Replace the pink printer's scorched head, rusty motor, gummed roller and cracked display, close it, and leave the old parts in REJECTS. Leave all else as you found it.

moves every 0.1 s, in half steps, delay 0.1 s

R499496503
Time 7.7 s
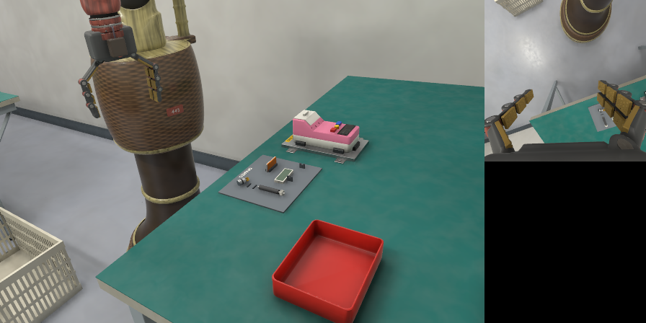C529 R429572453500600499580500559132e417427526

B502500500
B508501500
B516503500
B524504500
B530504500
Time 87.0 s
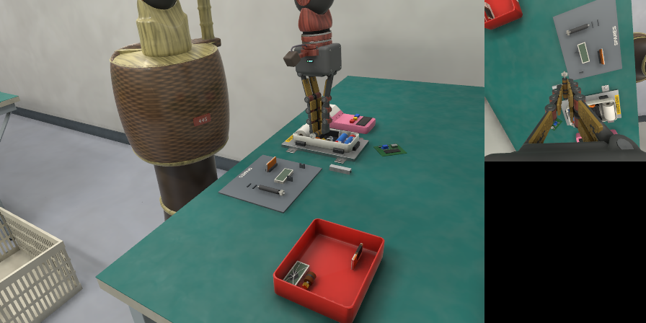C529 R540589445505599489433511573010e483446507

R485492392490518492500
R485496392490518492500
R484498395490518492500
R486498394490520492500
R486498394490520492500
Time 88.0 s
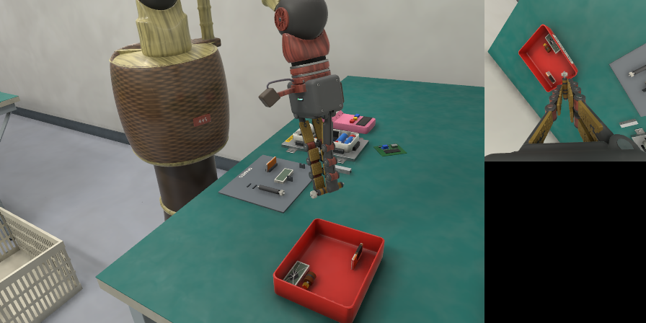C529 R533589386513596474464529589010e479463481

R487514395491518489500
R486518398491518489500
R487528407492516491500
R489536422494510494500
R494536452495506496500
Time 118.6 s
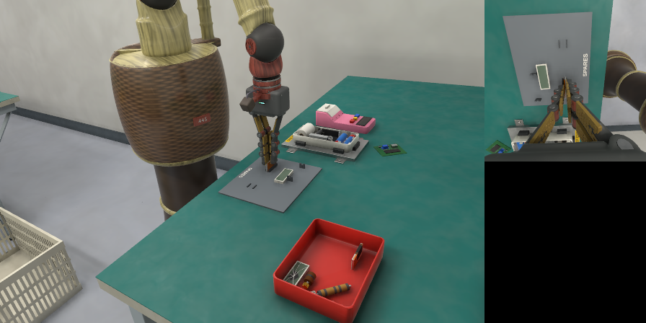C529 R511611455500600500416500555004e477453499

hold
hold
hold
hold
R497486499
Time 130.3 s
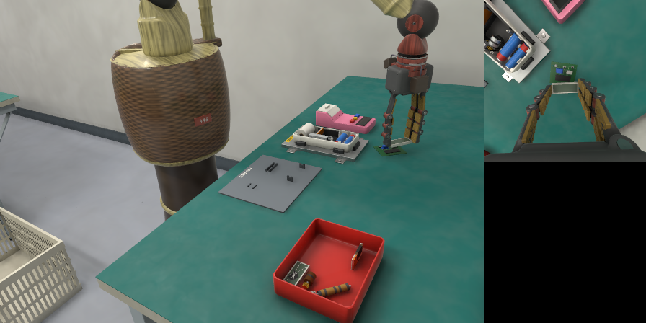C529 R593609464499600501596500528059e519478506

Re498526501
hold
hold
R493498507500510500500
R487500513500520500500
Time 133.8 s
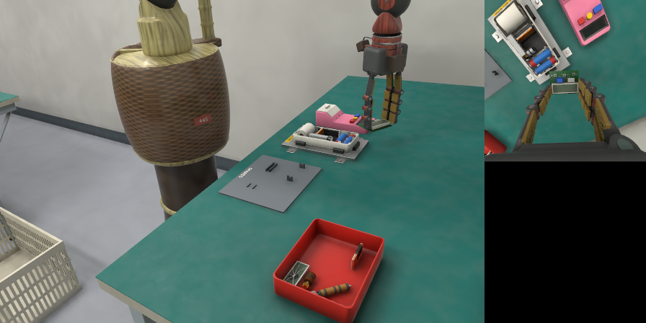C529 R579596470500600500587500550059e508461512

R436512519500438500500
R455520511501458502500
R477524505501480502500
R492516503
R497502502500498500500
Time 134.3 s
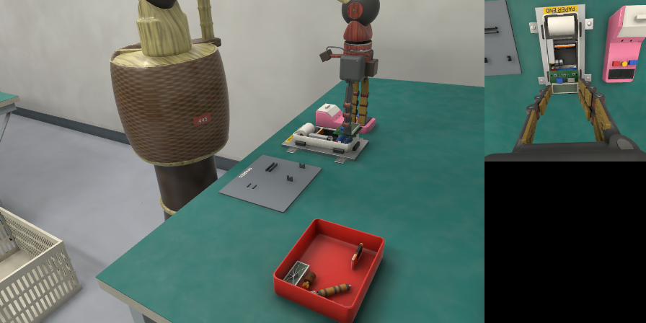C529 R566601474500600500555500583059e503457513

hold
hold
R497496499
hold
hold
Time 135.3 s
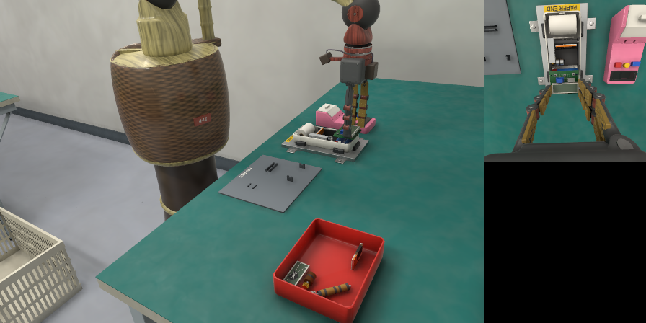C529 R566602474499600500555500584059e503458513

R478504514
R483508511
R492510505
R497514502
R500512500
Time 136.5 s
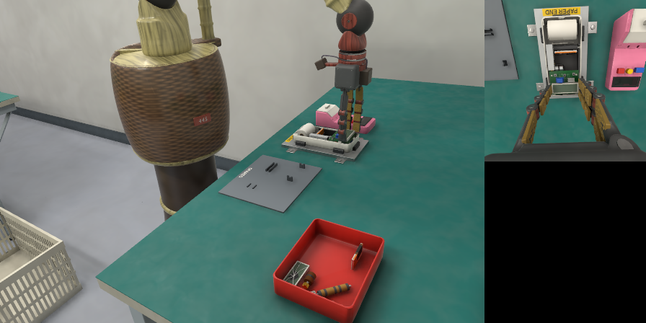C529 R563606476499600500555500584059e503459513

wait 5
R498496501500500500510
R498496501500500500508
hold
hold
hold
R496496500
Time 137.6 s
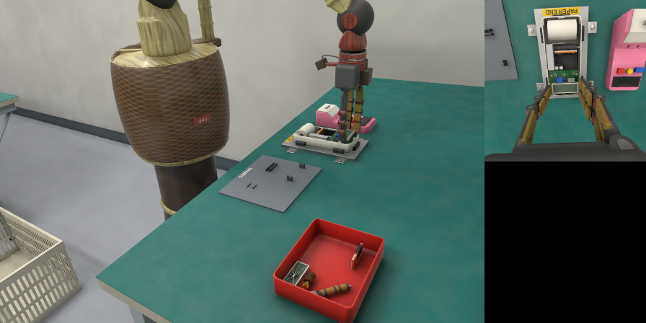C529 R563606476499600500555500584063e503459513

R496494500
R496488500
R497478502499500498529
R498466508
R501458521
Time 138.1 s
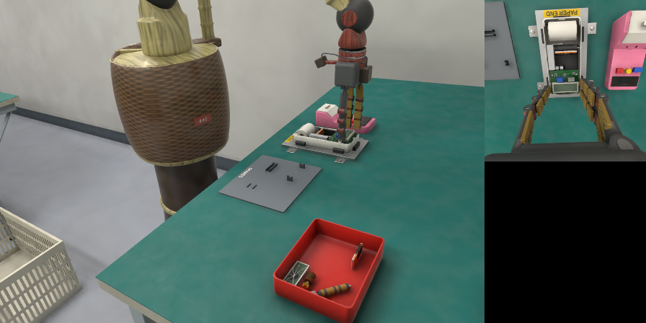C529 R563604476500600500555500584067e502457513

R507462550
R511474578
R513484593
R515492596
R516500598
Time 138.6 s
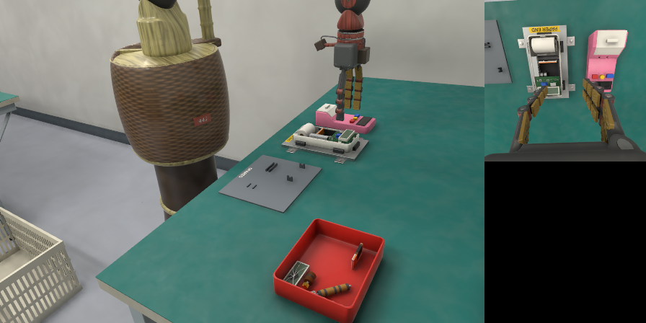C529 R566596491500600500555500584084e501450523

R514508595
R511520585
R507528568
R504532540
R501526513
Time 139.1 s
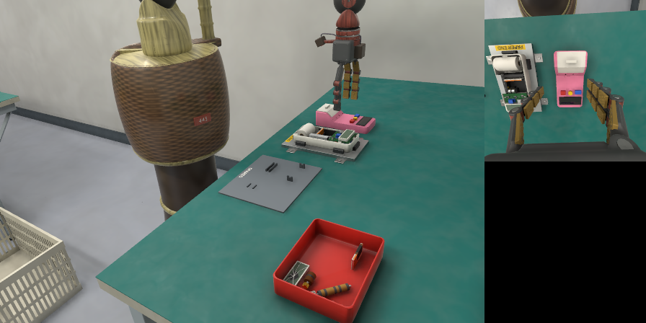C529 R570601515500600499555501584096e505451535

R496514500
hold
hold
hold
hold
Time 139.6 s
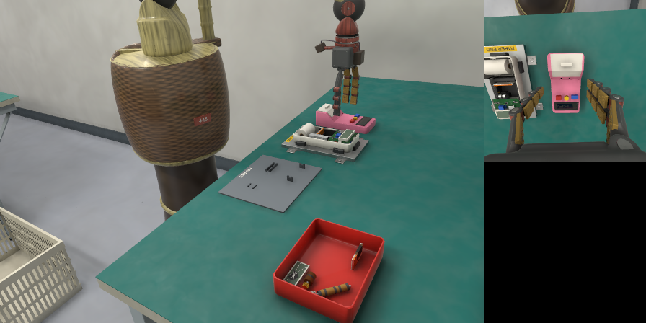C529 R570605517500600500555500584096e506453535

hold
R498496501
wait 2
R497498502
R497510502500502500500
R497524502
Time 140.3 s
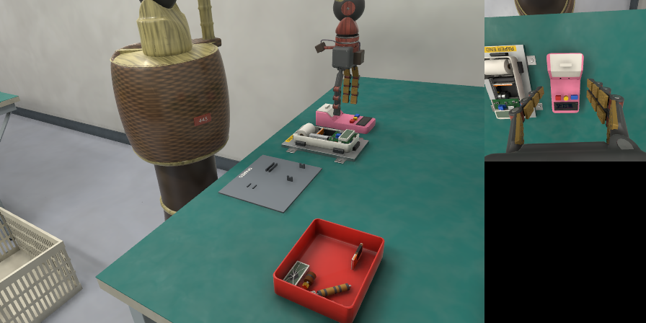C529 R570605517500600500555500584096e507453535

R498536501500504500500
R498538501500506500500
R496532500
R494522501
R496508500
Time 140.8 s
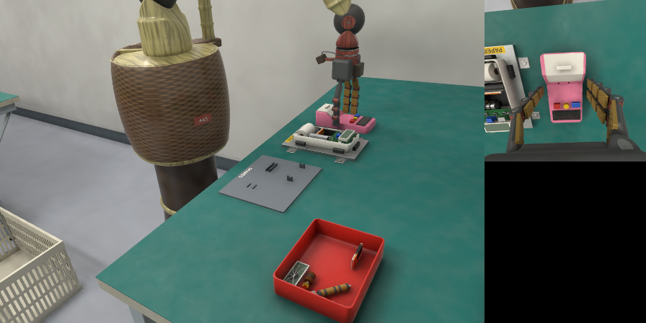C529 R570614517499600500558500582096e511460534

hold
hold
R498496501500500500471
hold
hold
hold
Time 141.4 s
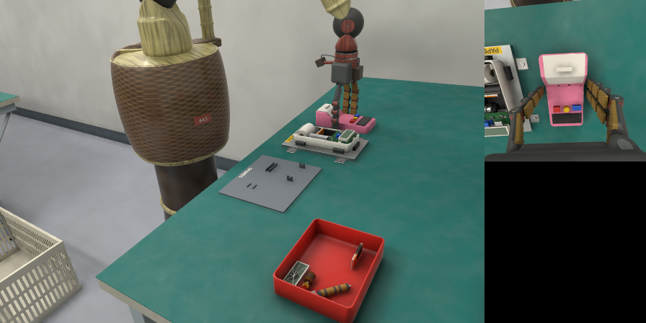C529 R570616517499600500558500582096e511461534

hold
hold
R497498499
hold
hold
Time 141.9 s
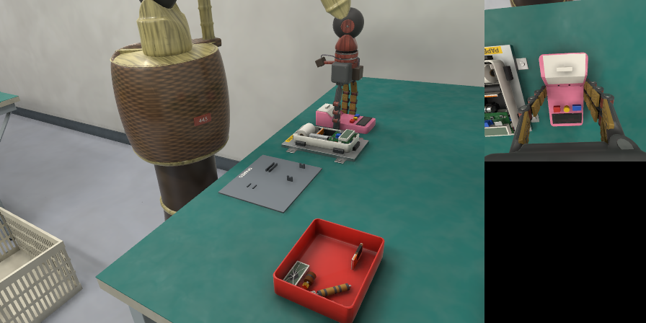C529 R570616517499600500558500582078e511461534

hold
hold
hold
hold
hold
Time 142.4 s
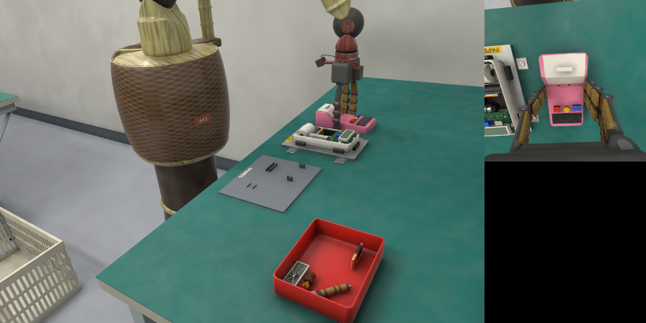C529 R570616517499600500558500582077e511461534

R498486501
R498470501
R498446501
R494430499
R489430490
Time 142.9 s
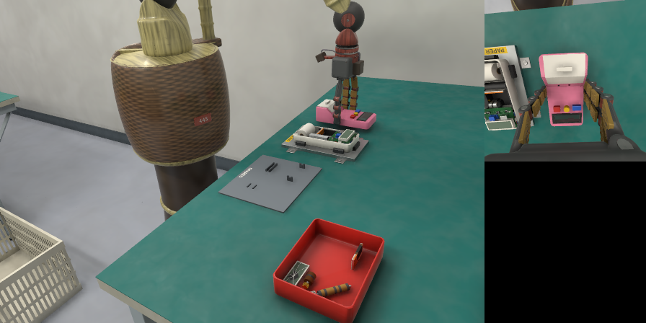C529 R570610517500600500558500582077e509457534

R481438477
R466456448500498500500
R450472423500496500500
R438488411
R437496410498498501500
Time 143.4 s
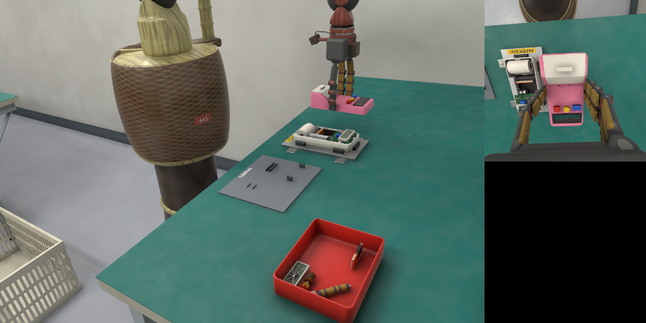C529 R563597507500600501556499583077e499447530

R440508415498498501500
R447518427498498501500
R463528452498498501500
R484528477
R494516494
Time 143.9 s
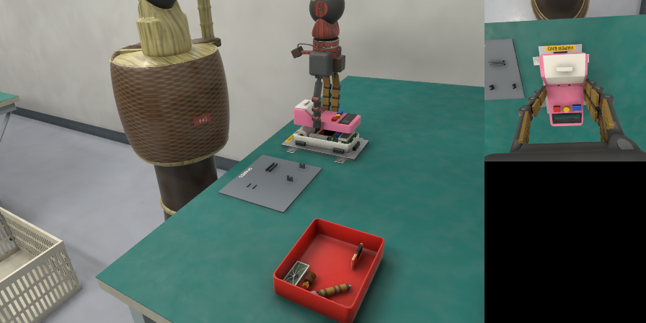C529 R549600486500600501555499584077e494448519

hold
hold
R496496500
hold
hold
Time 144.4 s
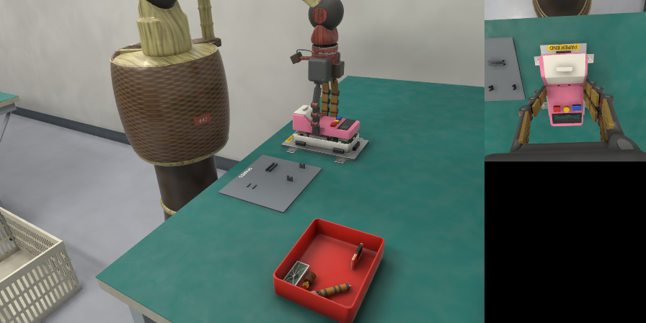C529 R549603485499600500555500584077e495450518

R500500500
R500504500
R498508501
R497510499
R496510500
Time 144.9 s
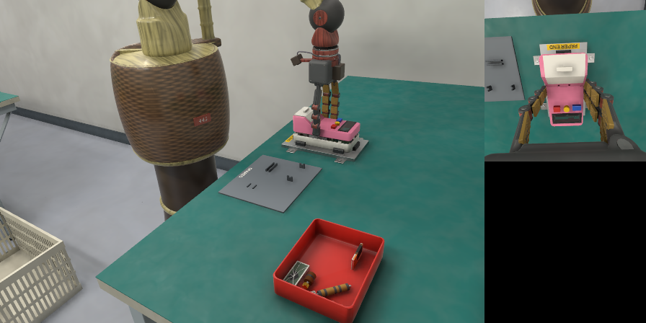C529 R549604485499600500555500584077e496451517

R496508500
R498504501
hold
hold
R498508501
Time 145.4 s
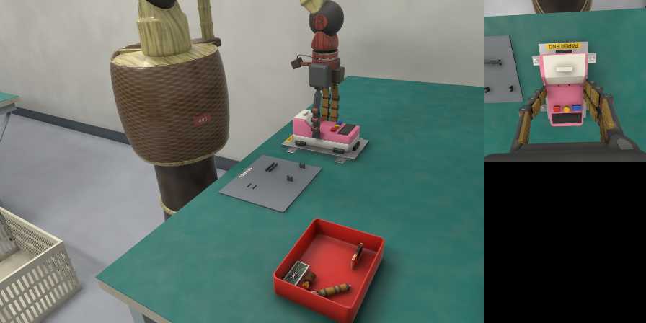C529 R549606485499600500555500584077e497452517

R498512501
R497518499
R496522500
hold
R498522501
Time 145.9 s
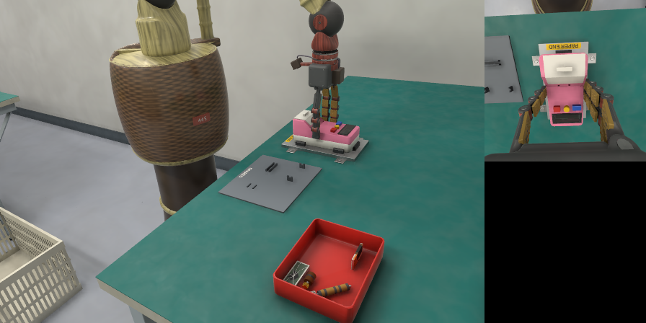C529 R549607485499600500555500584077e497453516

hold
hold
R497514499
R497506499
R497500499
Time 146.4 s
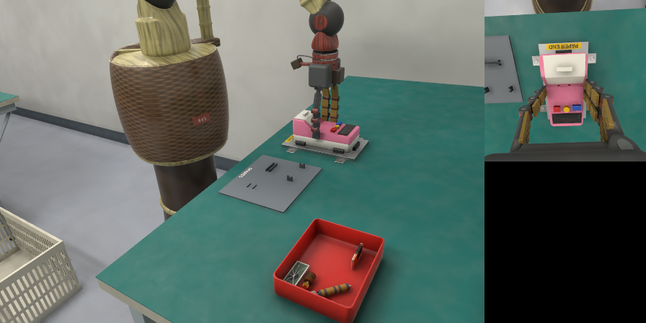C529 R549607485499600500555500584077e498453516

R498494501
hold
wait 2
R497496499
R497500499499500498513
hold
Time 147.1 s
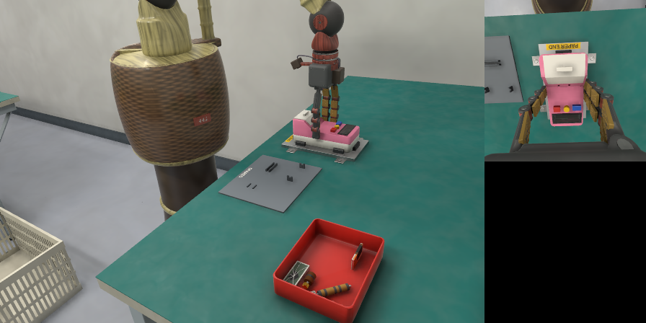C529 R549607485499600500555500584077e497452517

hold
hold
hold
hold
hold
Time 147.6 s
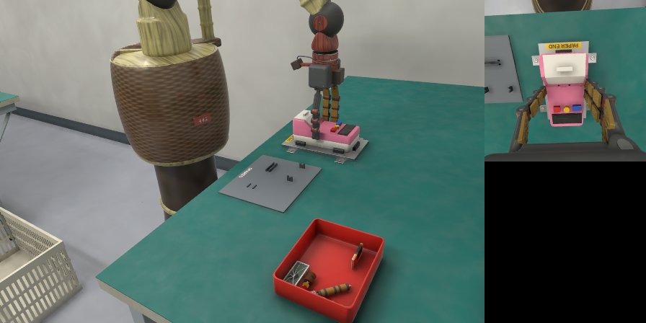C529 R549607485500600500555500584086e497452517

hold
R498494501
R498482501
R498468501500500500510
R497454499
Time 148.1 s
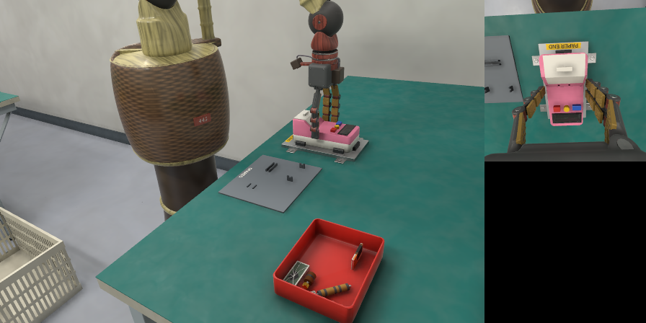C529 R549606485500600500555500584090e496451517

R496442500
R497424499
R498412501
R500410500
R498418501
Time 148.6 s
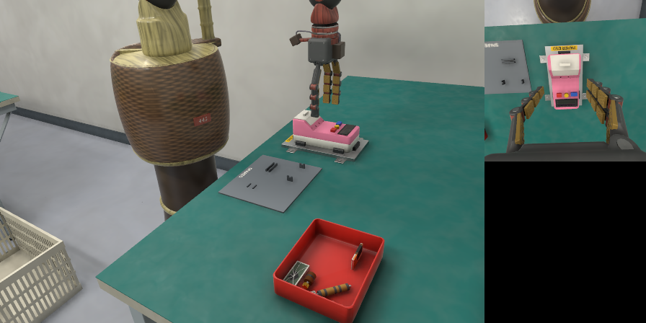C529 R549588485500600499555500584098e489441522

R499438498
R497460499
R497480499
hold
R497498502
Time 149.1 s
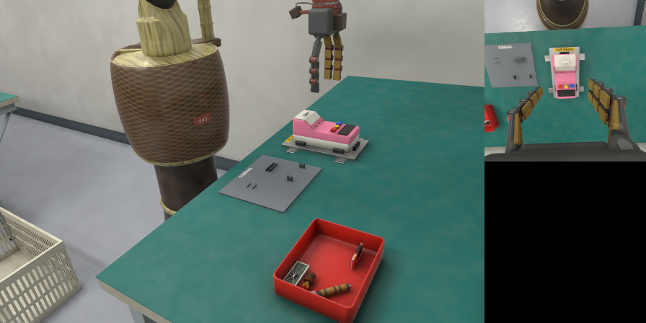C529 R549574485500600500555500584100e483434525

hold
hold
hold
R496496500
hold
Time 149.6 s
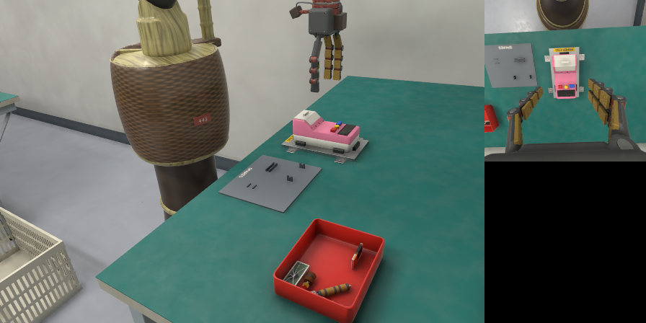C529 R549574485500600500555500584100e483434525

hold
hold
hold
hold
hold
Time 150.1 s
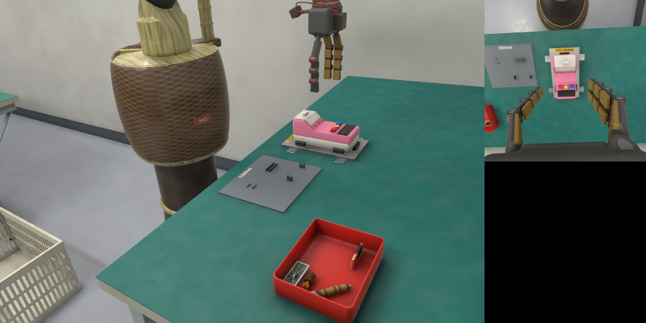C529 R549574485500600500555500584100e483434525

done
